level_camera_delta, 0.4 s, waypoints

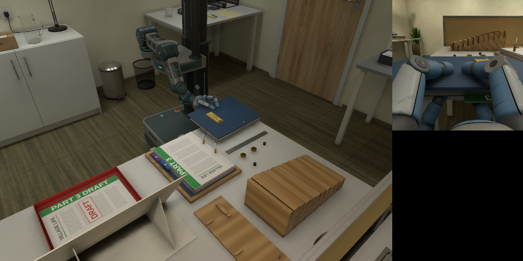R 94 807 1285, 62 -15 -77, -48 70 -53, 32, tips 0 -21 156, 21 0 156, 0 30 156, -30 0 156. Base. Camera 1597, 0 59 81, 100 1 0

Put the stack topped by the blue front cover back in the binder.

R495427506506500504485t500529481i456502464m500453468r546502468 B500500500
